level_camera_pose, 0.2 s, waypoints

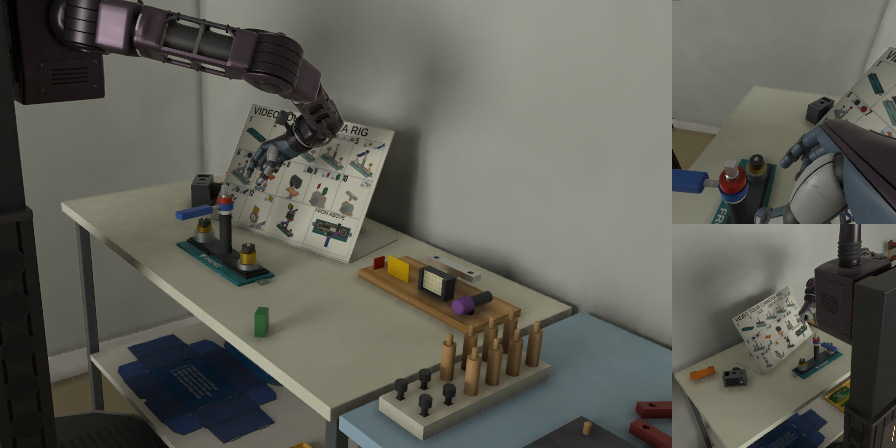R -156 452 1518, -51 82 -27, -46 1 89, 28, tips 13 11 104, 13 67 105, 5 37 62, -8 34 56, -18 33 50. Base. Camera 636, 1 34 94, 100 -3 0
R461613629449582473454501589028t500500500i500500500m500500500r500500500l500500500 B500500500

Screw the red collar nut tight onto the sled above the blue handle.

R461618629449582473454501589028m499500500l500501500
